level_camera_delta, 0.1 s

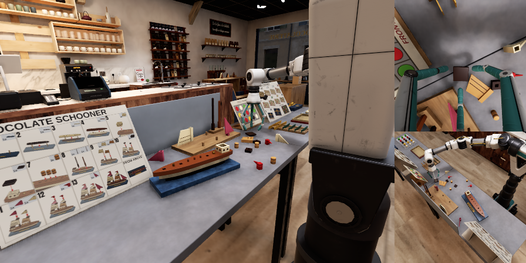R 311 336 1120, 0 100 0, -19 0 -98, 70, tips 0 -41 199, 36 21 199, -36 21 199. Base. Camera 386, -1 30 95, 100 3 0

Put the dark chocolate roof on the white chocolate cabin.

R498516497500503499501t500500500i499499500m500500500 B500500500
